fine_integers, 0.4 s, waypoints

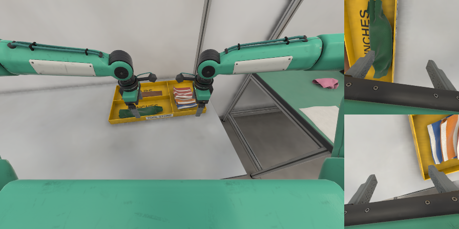R 503 -114 957, 6 2 -100, 100 4 6, 100. L 493 156 959, 6 -3 -100, -100 -5 -6, 101. Base. Head 0 52. Camera 131 0 1360, 61 0 -79, 0 -100 0
50305,-11424,95681,21548,22472,940,9976,49331,15623,95888,-22612,21465,-1063,10054,0,0,0,0,9062

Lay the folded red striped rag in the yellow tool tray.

46645,-10431,95868,21976,22360,227,10877,46309,20735,96014,-22502,21909,-318,10854,2,-17,-1,13,9061
